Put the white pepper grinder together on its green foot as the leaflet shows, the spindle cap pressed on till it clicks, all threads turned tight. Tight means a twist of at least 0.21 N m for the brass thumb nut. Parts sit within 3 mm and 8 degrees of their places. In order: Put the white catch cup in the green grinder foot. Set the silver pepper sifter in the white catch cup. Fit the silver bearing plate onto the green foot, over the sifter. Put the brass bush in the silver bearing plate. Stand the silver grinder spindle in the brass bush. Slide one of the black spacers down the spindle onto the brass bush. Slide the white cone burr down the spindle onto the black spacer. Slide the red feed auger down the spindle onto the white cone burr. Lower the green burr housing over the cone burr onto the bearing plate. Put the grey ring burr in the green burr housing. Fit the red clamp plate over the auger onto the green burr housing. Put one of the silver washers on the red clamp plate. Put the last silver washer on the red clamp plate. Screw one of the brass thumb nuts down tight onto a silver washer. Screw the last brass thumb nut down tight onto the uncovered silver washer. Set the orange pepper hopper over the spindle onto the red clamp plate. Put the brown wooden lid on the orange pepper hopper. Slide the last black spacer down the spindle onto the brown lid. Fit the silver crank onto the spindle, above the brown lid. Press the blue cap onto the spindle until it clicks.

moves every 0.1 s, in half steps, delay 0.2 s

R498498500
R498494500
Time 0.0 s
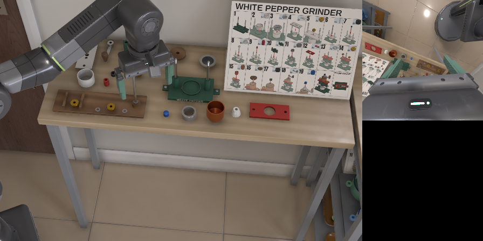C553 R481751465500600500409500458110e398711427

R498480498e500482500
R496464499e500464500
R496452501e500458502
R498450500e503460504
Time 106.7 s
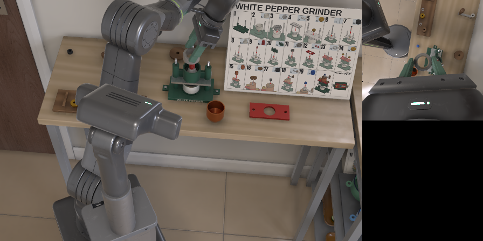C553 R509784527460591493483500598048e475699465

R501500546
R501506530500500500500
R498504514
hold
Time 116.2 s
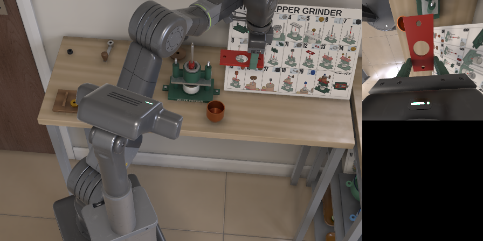C553 R554790530501600499509501600057e488706471

R409480528
R404494531
R409502528
R421504524502500502500
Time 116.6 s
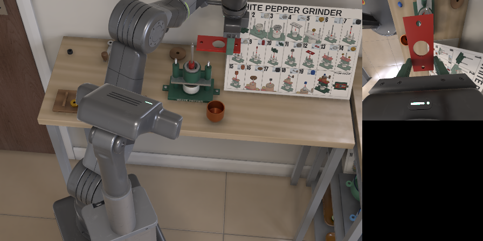C553 R536783536501600499509501600057e478701469

R442508517
R463508510
R482504503
R494500499
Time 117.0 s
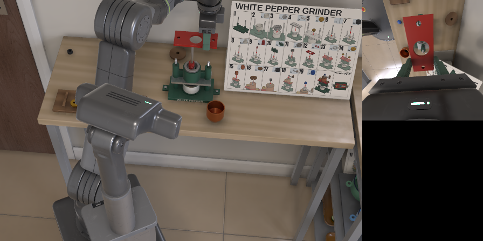C553 R521785542500600500509500600057e471699468

hold
hold
R500506498
R499518496500498500500
R499536496
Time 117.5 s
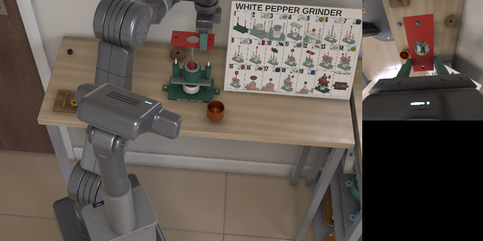C553 R519786542500600500509500600057e470699469

R500552498
R498562498
R498562498
R498554498
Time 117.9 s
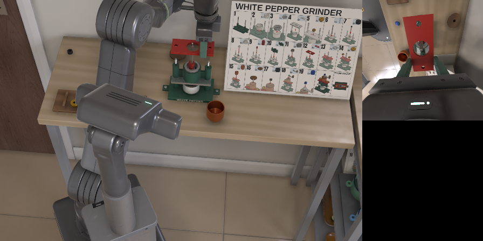C553 R520796542500600500508500600057e471701471

R499546496
R499538496
R499536496
R498526498
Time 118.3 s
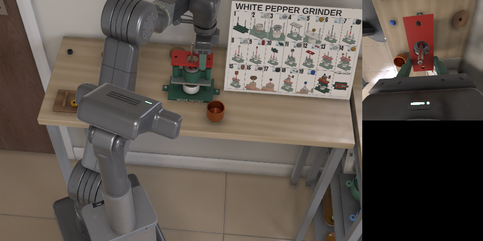C553 R519808542500600500508500600057e473703475

R498516498
R498508498
hold
hold
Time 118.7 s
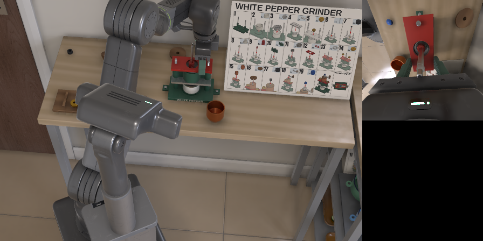C553 R519813542500600500508500600057e474705478

R500498498500500498510
hold
hold
hold
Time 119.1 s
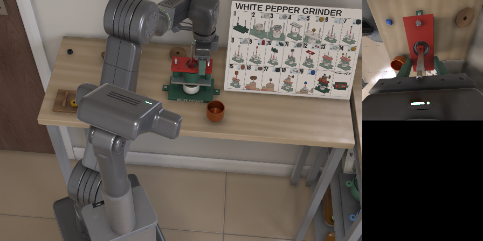C553 R519813542501600500508500600059e474705478

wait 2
R497490496
R500478498500498500500
R500458498500494500500
R500436498500490500500
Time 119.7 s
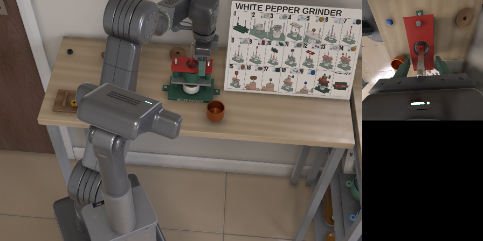C553 R519812542501600500508500600067e473705478

R498414498502486500500
R498404498500484500500
R495402497500482500500
R491412495500482502500
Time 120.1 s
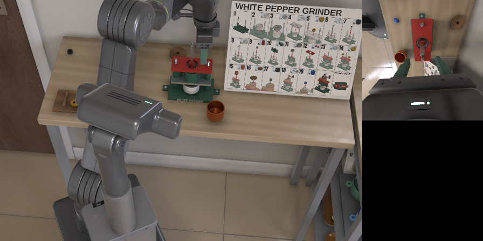C553 R519797542501600500499500600067e471701472

R476440488500482502500
R459472482500482500460
R439508475500480500460
R426536469500480500460
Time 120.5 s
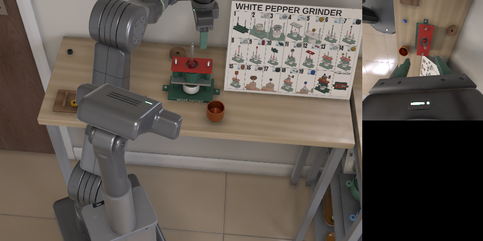C553 R516781540500600500485500599067e468697466

R420550466500482500464
R418554466500482500500
R420558466500482500500
R422560467500482500500
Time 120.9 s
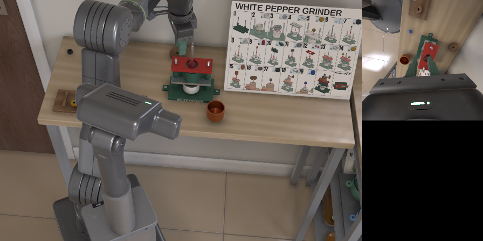C553 R499789534501600500470500596027e461694459

R426566467500480502500
R430570468500480502500
R433572470500482500500
R433574472500482500500
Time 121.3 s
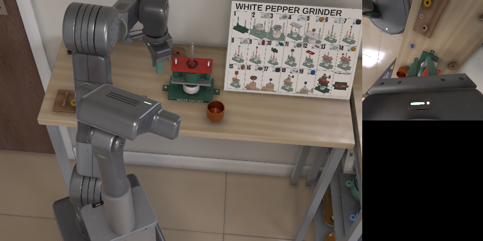C553 R483804527500600501456500590021e456692456

R433574472500480502500
R435574474500482502500
R439570475500484500500
R448564478500486500500
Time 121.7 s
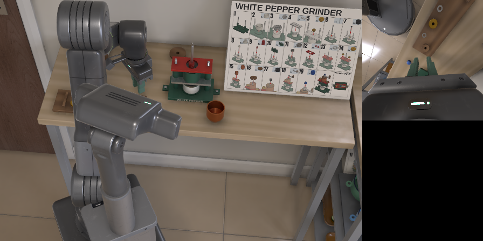C553 R468821522500600500444500583021e451694460

R463550483500488502500
R478536487500492502500
R489518494
hold
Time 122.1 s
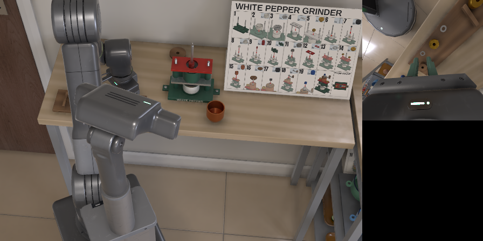C553 R458834518500600500436500577021e446697468

R500498498
hold
R500500498
R500504498
R500512498
R502520498
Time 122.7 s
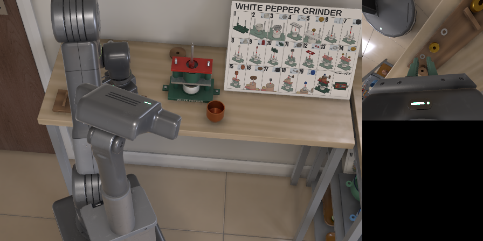C553 R457835518500600500435500576021e445698470

R502526498500500498500
R500522498
R500516498
hold
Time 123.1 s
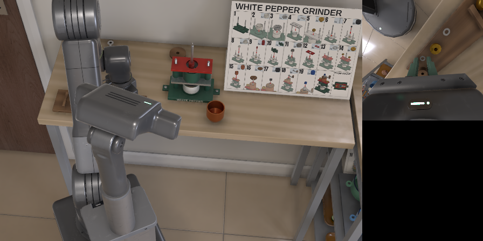C553 R457840517500600500435500576021e445700474

R500502498
hold
R500500498500500500497
hold
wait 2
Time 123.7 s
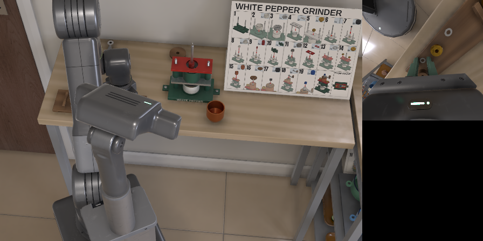C553 R457842517500600500435500576021e444701476

R500500498500500500497
hold
R500500498500500500497
hold
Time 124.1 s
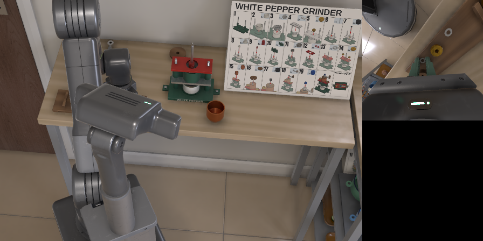C553 R457842517500600500435500576015e444701476

R500500498500500500497
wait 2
R502496500
R502490500
R507476505
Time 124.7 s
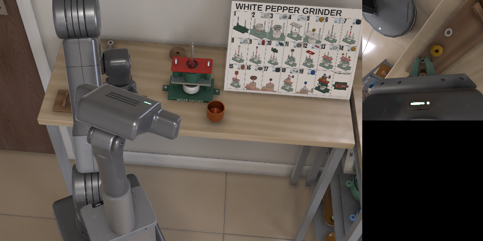C553 R457842517500600500435500576015e445701476

R516462510
R527446516
R536434521
R540426526
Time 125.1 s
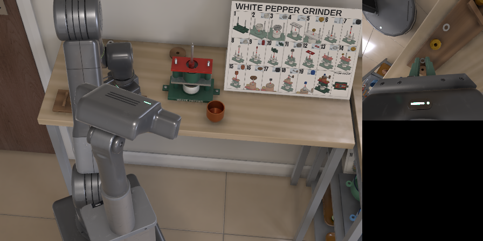C553 R459837519500600500435500576015e446699472

R543422528
R547422529
R549426531
R552438535
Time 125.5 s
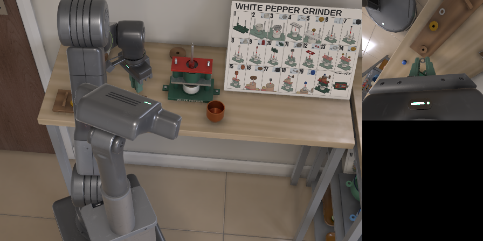C553 R469819525500600500435500576015e451695463

R556450538
R565466543
R570480546
R565492543
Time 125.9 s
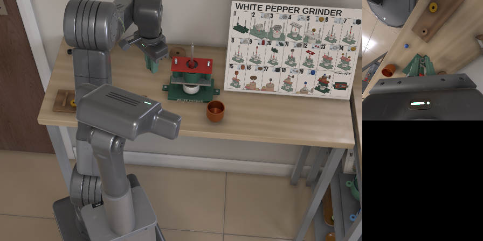C553 R482806533500600500435500576015e455694461

R556500536
R540504526
R527506516
hold
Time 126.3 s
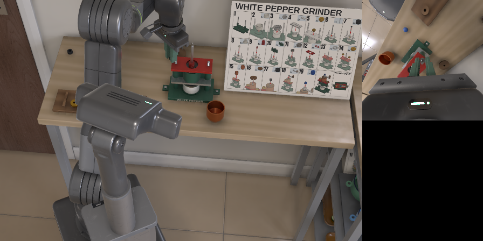C553 R496805542500600500435500576015e461698470

R502498500
hold
hold
R500504498
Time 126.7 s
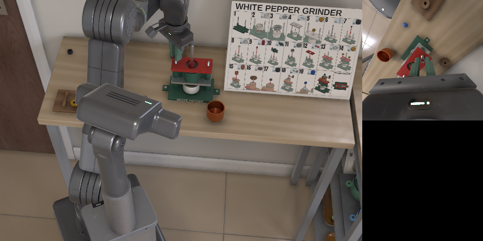C553 R498805544500600500435500576015e463700472

R499510496
R497518496
R497522496
R500522498
R500518498
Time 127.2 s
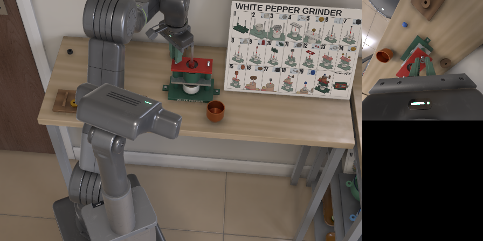C553 R498808544500600500435500576015e463700473

hold
hold
hold
R498500498500500500510
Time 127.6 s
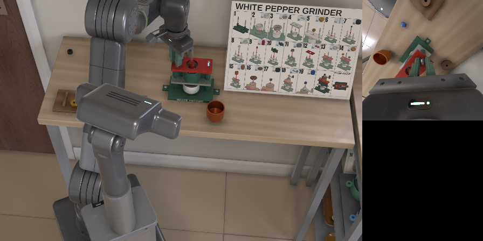C553 R498812544500600500435500576015e464701475

R498500498500500500506
hold
hold
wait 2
R498500498
